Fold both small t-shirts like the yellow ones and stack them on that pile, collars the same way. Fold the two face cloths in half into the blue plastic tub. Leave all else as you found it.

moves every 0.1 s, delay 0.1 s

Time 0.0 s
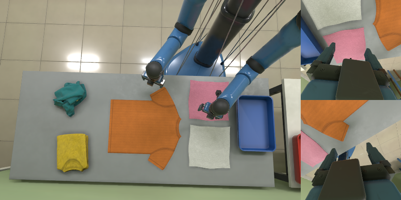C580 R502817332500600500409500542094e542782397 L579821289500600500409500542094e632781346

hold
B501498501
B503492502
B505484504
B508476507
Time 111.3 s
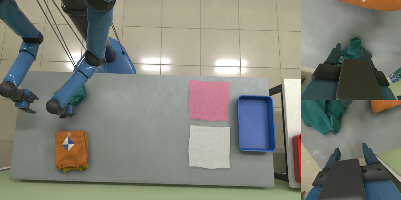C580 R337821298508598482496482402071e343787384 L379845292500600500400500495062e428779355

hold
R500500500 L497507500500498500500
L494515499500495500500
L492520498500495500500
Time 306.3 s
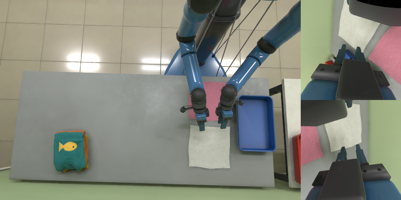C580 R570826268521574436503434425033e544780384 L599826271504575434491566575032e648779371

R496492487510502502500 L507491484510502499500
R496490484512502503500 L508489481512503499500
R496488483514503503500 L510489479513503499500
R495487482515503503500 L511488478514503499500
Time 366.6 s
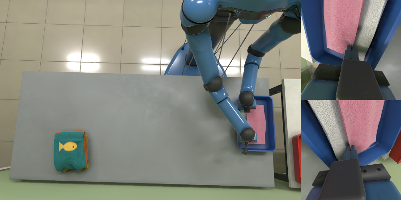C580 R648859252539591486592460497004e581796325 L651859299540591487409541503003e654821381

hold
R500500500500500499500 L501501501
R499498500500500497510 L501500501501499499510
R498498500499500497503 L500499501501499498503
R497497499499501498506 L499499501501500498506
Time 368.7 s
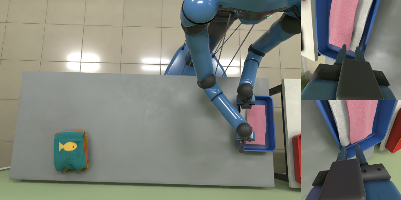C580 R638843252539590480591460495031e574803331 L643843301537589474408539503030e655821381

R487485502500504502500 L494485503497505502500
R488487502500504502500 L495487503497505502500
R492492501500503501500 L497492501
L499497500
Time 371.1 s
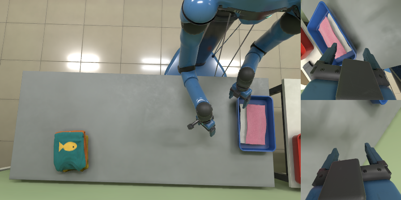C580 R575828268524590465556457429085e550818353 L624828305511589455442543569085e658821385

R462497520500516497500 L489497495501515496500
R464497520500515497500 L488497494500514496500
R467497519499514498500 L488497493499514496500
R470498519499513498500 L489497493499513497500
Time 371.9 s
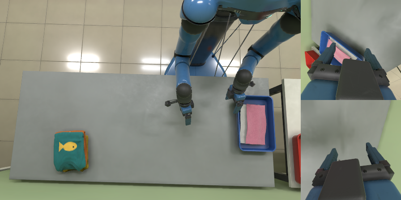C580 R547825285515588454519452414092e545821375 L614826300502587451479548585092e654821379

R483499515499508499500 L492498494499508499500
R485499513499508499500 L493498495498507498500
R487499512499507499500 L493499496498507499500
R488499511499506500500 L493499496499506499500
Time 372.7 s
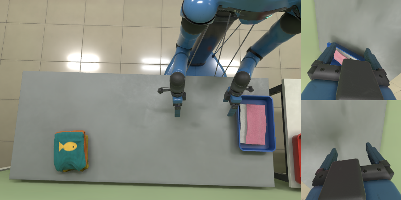C580 R536825295507585449500448414092e548820388 L608825296495586449497551586092e652821377

R500500500 L500500500500500500500
hold
hold
hold
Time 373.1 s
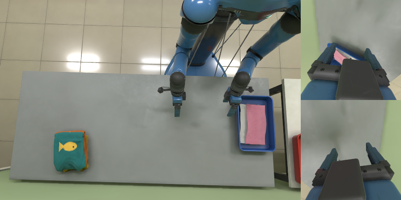C580 R535825295507585448499448414092e548820388 L608825296495586448498551586092e652821377

hold
hold
hold
hold
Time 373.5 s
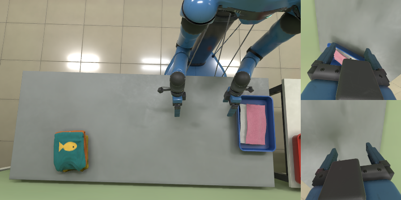C580 R535825295507585448499448414092e548820388 L608825296495586448498552586092e652821377

done
